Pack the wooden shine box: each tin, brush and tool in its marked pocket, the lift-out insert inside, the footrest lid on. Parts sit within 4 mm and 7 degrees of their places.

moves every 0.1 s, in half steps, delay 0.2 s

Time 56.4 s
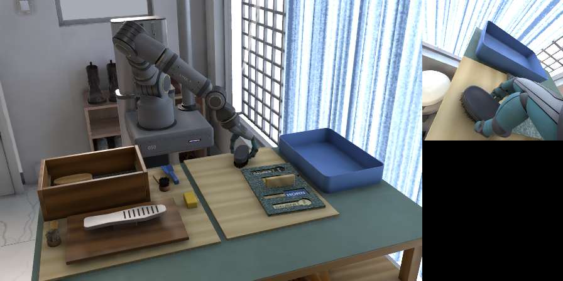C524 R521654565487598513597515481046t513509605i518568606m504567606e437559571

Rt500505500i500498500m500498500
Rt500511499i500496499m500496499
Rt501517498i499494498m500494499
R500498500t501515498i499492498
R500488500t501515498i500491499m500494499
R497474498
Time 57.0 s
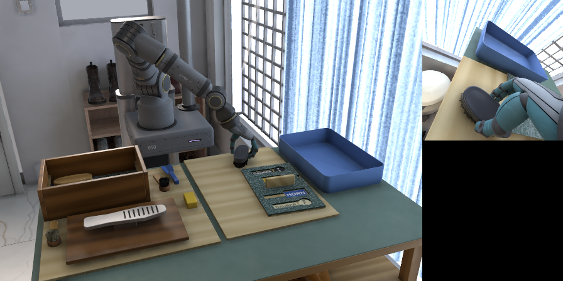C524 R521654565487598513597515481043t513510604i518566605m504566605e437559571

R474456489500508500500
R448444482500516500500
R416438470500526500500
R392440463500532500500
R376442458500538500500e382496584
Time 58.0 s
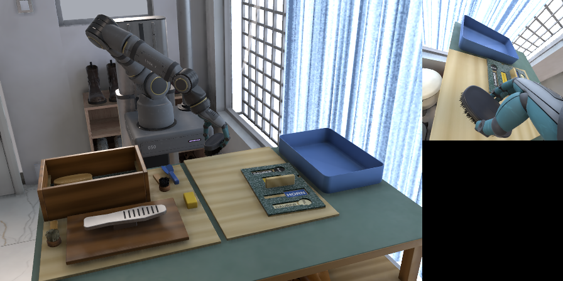C524 R494637555492598516587515454043t513511604i518566605m504566605e407558593

R363446453499540502500e439532597
R363446453502542501500e454530591
R361454452502542501500e466526582
R361462452502544501500e476522574
R360476451500544500500e484518563
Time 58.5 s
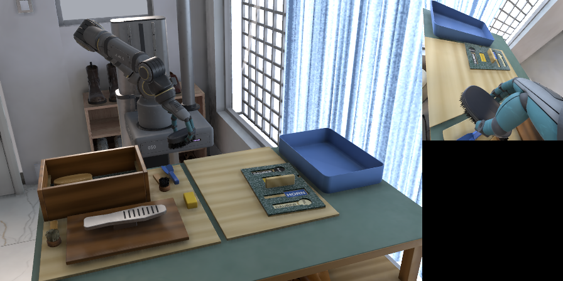C524 R468627547497598518572515432043t513511604i518566605m504566605e395564611

R358486450500544500500e490514552
R356494449499544502500e496510542
R356500449501544503500e499506530
R363514453501542503500e501504519
R376530458502538501500e498504508
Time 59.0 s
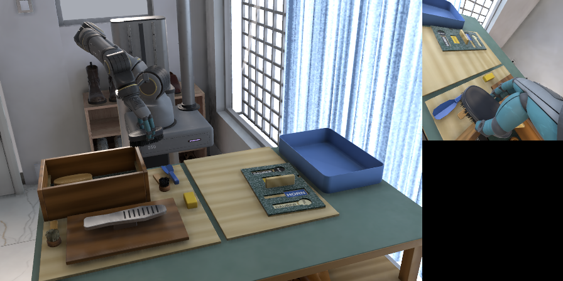C524 R442623538502598518550515415043t513511604i518566605m504566605e393567621

R410554468500528500500e496506500
R447574481e493506492
R476572490499508502500e495506488
R492558498e494504490
R498536499
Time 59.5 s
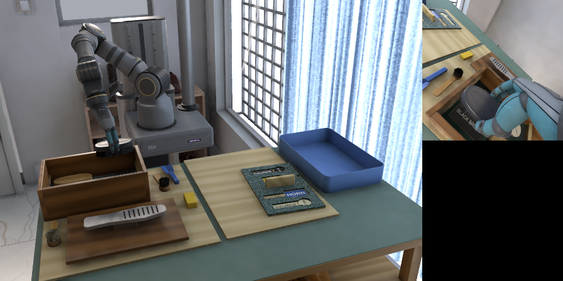C524 R423631531506598518532515406043t513511604i518566605m504566605e392568621

hold
hold
hold
hold
R502512497503500502500
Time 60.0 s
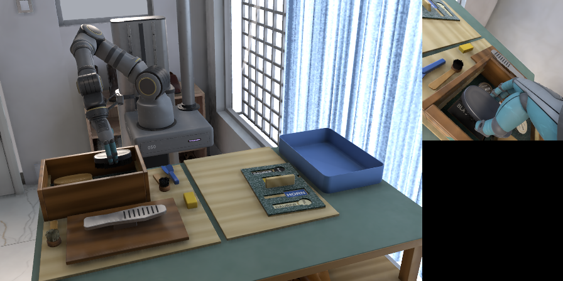C524 R422637531505598518531515406043t513511604i518566605m504566605e391568620

R502528497508498502500
R503552495513498505500
R503566495518496506500
R503564495515498506500
R503552495511498504500
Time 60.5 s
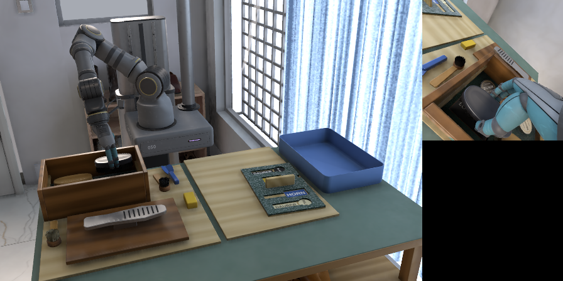C524 R422643531504597523531521407043t513511604i518566605m504566605e391568615

R501536494
R501524494500500500500
R501516498490500497500
R500512504479500492500t501511499i499493499m500495499
R497510510479500492500t500504500i500498500m500498500
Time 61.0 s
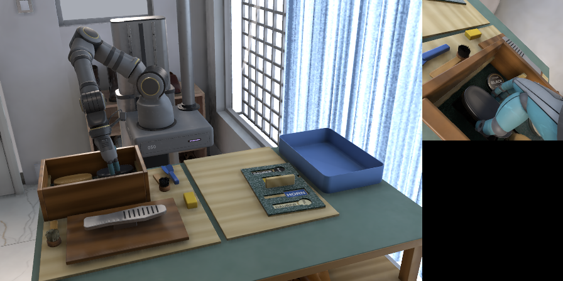C524 R423651530502596527532525408043t513511604i518566605m504566605e391569610

R498506508482500494500t500499500i500501500m500501500
Rt500499500i500501500m500502500
Rt500498500i500502500m500502500
Rt500498500i500503500m500503500
Rt500496500i500506500m500505500
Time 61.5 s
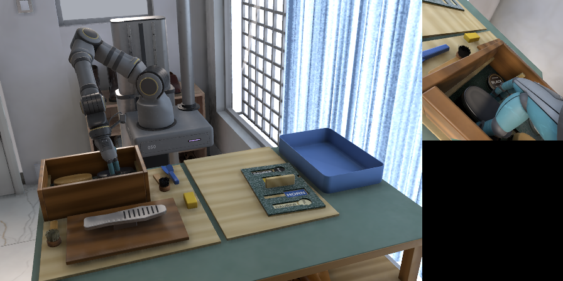C524 R423652531505598516532514406047t513508604i518568605m504568605e390570615

Rt500497500i500505500
Rt500499500i500503500
R500498500
R500486500
R500470500
R500440500e504496525
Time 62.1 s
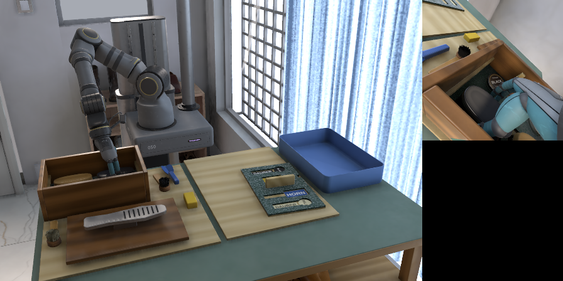C524 R422652531505598516532514406054t513506604i518573605m504573605e390570616

R500414500e507494532
R500396500e508494535
R500392500
R500410500
R501432498
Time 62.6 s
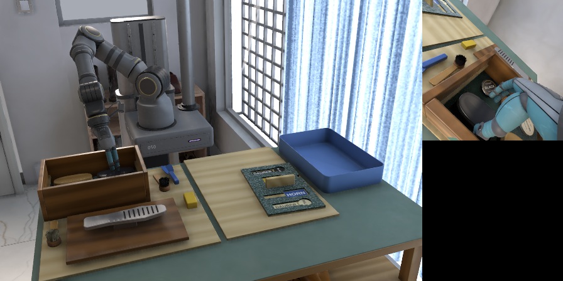C524 R422639531505599516532514406054t513506604i518573605m504573605e391569621

R501460498
hold
hold
hold
hold
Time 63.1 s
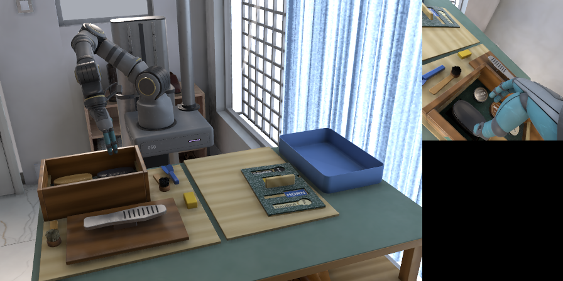C524 R422628531505599516532514406054t513506604i518573605m504573605e392568623

hold
Re519476499
Re540452498
Re559434497
Re569432494
Re571434490
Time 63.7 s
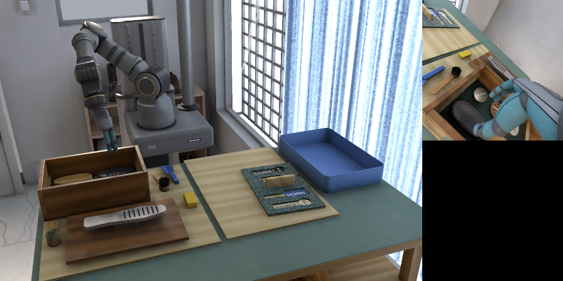C524 R422628531505598516532514406054t513506604i518573605m504573605e397562623

Re573440487
R501500498t500503500i500498500m500498500e571446486
R511500497t500508500i500493500m500492500e558460488
R525498496499502502500t500512500i500488500m500488500
R555496493497502501500t500512500i500488500m500488500
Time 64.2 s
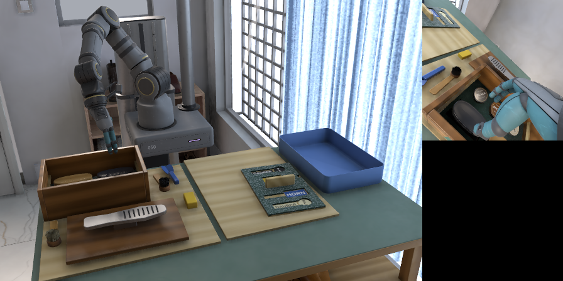C524 R423628531505598516532514406053t513507604i518572605m504572605e410551620

R584494491t500501500i500499500m500499500
R613494489497502501500t500506499i500496499m500498499
R633496487495504501500t500502500i500497500m500497500
R644502487495504501500t500504500
R647508486495504501500t500501500i500499500m500500501
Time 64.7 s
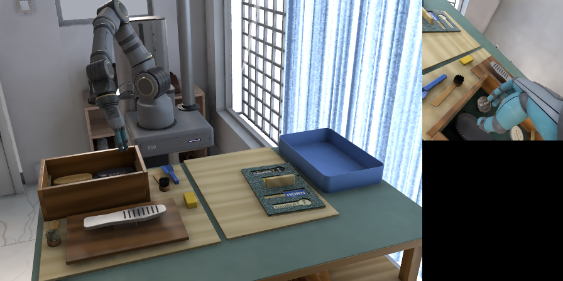C524 R436627530505599515531513406032t513518604i518562605m504562605e419546618

R649516487495504501500t500507499i499495499m500498500
R646522488495504501500t500501500i500498500m500499500
R648526489495504501500t500505499i500496499m500497499
R646528488493504500500t500498501i500502501m500499500
R646528488i500502500
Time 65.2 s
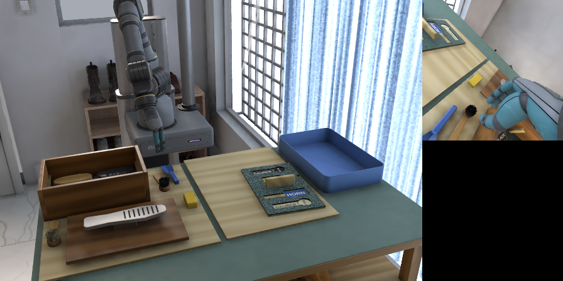C524 R463629527503599511528510405022t513523604i518556605m504558605e436542611

R646528488494504499500m500501500
R647528486495504501500
R647530486495504501500
R647530486495502501500e627536488
R646530488493502500500e626544494
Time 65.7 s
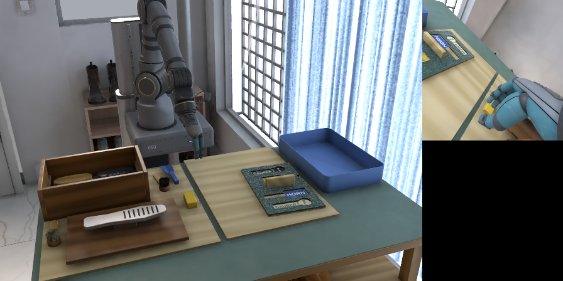C524 R491634524502600507525507403024t513521605i518558605m504558605e458543605

R646528488493502500500
R646528488493504500500
R646528488495504501500
R643528488495504501500
R632526489
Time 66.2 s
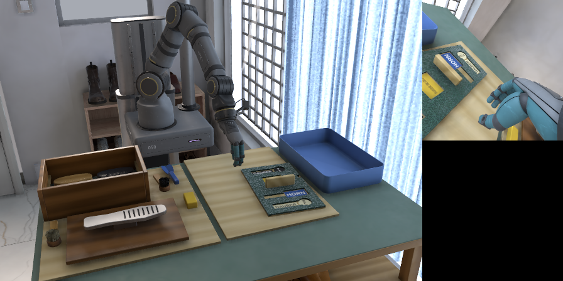C524 R519640522501600504523503403025t513521605i518558605m504558605e481553604

R614524490496502500500
R588518491496502500500
R566514494
R540508495
hold
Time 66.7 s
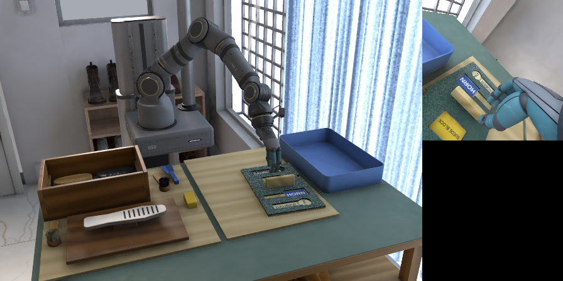C524 R542644520500600501521501402025t513521605i518558605m504558605e494566603

hold
hold
hold
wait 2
R497498501
R496498500
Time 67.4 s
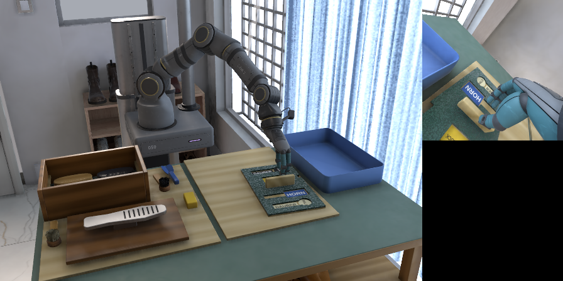C524 R546645519500600500521500402025t513521605i518558605m504558605e496568603

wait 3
R498508499
R498520499
R498538499
R497548498t500505499i500498500m500498500
R497546498t500507499i500496500m500496500
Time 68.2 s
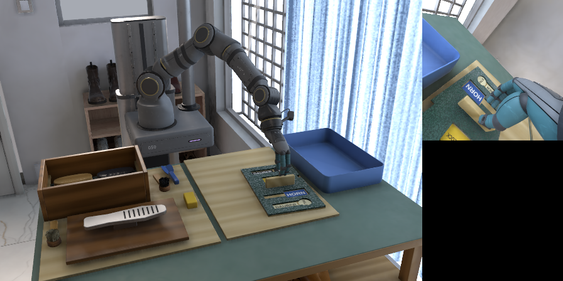C524 R546648519500600500521500402025t513521605i518558605m504558605e496568603

R498538499m500496500
Rt500504500i500496500m500496500
R498512499t500503500i500496500m500496500
Ri500496500m500496500
Rt500498500i500496500m500496500
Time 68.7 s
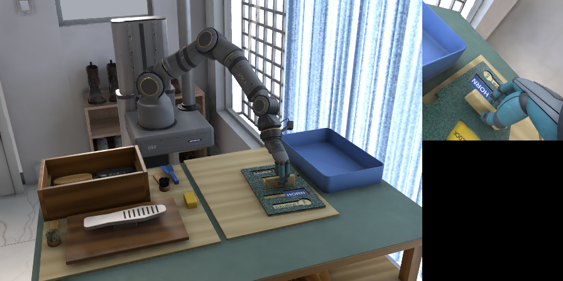C524 R546654519500600500521500402013t513527604i518553605m504553605e498571602

Ri500496500m500495500
Ri500495500m500495500
Rt500501500i500499500m499500500
Rt500506499i500498499m500500499
Rt501512497i500495498m500499499
Rt501514496i499493497m501497498
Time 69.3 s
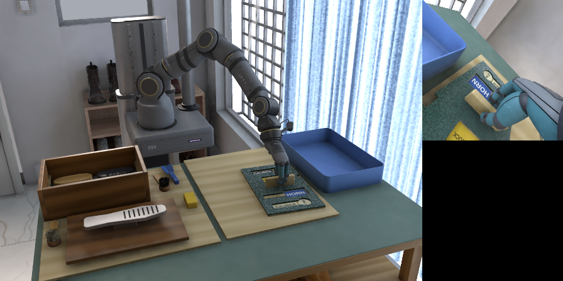C524 R546655519500600500521500402009t513527604i518548605m503549605e498571602

R498496499m500496498
R498488499i499491497m500495498
R498474499t501512496
R498450499
R494428499t501513496
R470408499501508498500
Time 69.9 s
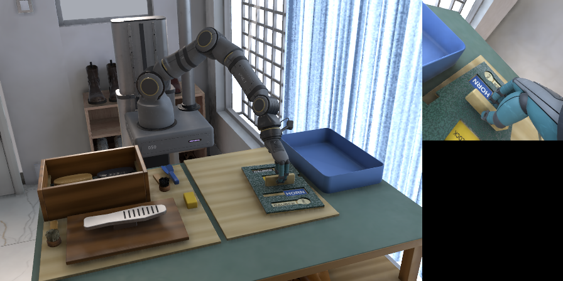C524 R546652519500600500521500402007t513528604i517548605m503548605e497570602

R439398497502518497500
R403408497503532495500
R375426497504540493500
R357442496505546491500
R350450496505548491500
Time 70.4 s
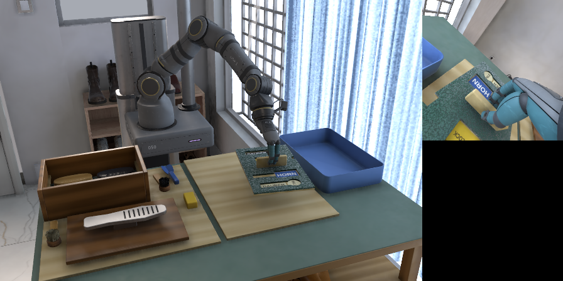C524 R534635519503600501509500400007t513528604i517548605m503548605e490560607

R347452497505550491500
R345454496503550490500e446462529
R345454496503550490500
R345454496503550490500
R345454496501550491500
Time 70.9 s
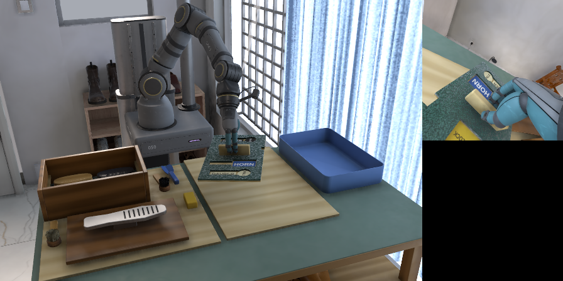C524 R506626518510600501477503403007t513528604i517548605m503548605e479551612

R344456497501550491500
R344462497499550490500
R344470497499550490500
R341478498499550490500
R341484498498550492500
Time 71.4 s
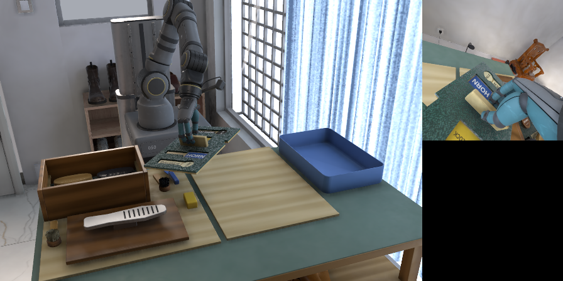C524 R477618517516599497448506415007t513528604i517548605m503548605e469546616

R341486498496550491500
R341488498496550491500
R341488498495552493500
R341488498495552493500
R341488498493552492500e473492466
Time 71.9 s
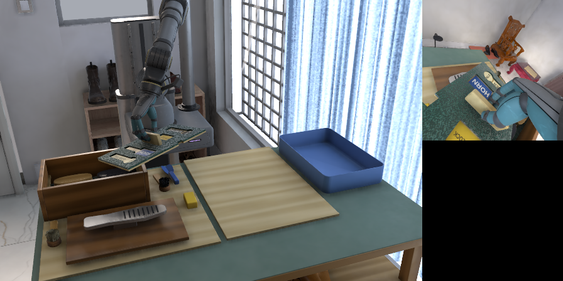C524 R447616517521597489423509436007t513528604i517548605m503548605e467545615

R346490498493550492500e462490462
R355494499492546493500e458490461
R373502500493540496500e457492463
R408514500495528497500e464496470
R443520499497518498500e475498476
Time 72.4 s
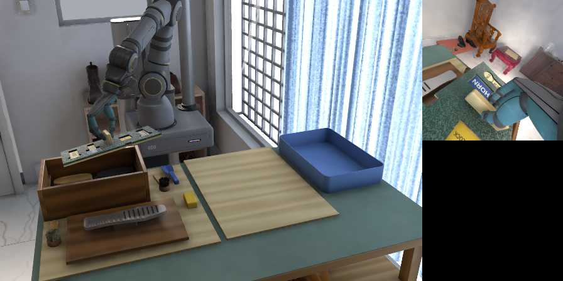C524 R419614516521595479408512463007t513528604i517548605m503548605e460543608

R470518499e486500485
Re493500492
hold
hold
R501500498
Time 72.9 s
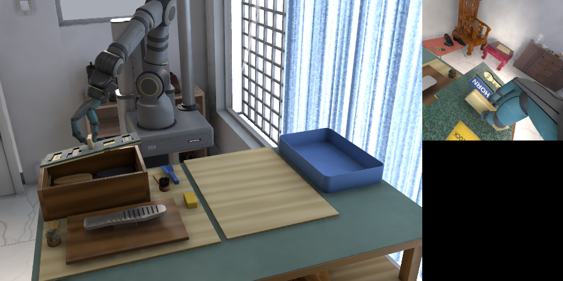C524 R411617516520595476405512471007t513528604i517548605m503548605e457543605

hold
hold
R500504500498500499500
R500508500496500500500
R502510501494500499500
R502512501494500499500
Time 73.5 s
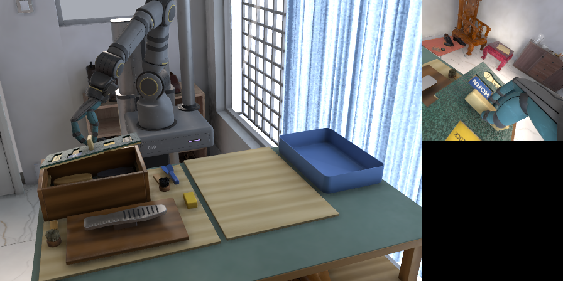C524 R412618516520595475405512471007t513528604i517548605m503548605e457543605

R500518500
R496524500
R489528498
R483526497
R480520495
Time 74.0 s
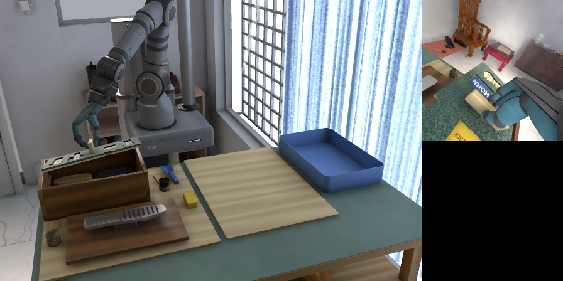C524 R411622516520594472405512470007t513528604i517548605m503548605e457543604

R478518494499500502500
R483518497499500506500
R493522500497500510500
R500526504496500514500
R504530509495500516500t501515495i500494498m500498500
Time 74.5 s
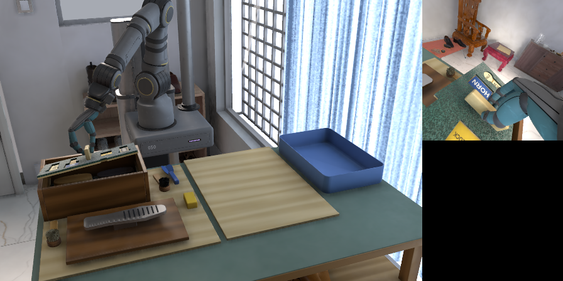C524 R409626516518594472405509470007t513527605i517546605m503547604e456544601

R503534515497500512500
R501538519501500510500
R498540520505500507500
R494542518509502508500i499496498m500499499
R496542507520502509500
